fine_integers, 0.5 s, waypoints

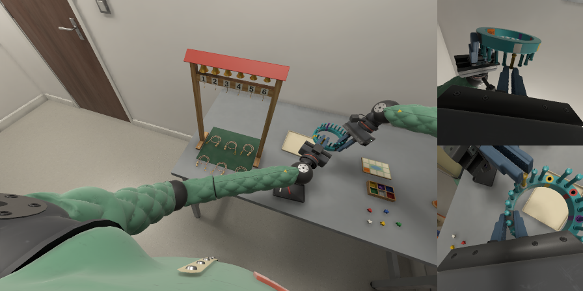R 782 -335 163, -28 43 -86, 85 52 -2, 17. L 774 -262 201, 90 -42 11, 41 91 5, 7. Head 17 51. Camera 137 16 825, 59 19 -78, 29 -96 -1
78214,-33546,16256,-12917,-23029,-3403,1655,77434,-26243,20133,3487,14306,-3122,744,2983,8929

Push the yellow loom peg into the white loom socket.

78248,-33495,16577,-12787,-22931,-3643,0,77473,-26202,20501,3500,14386,-3126,0,2973,8929
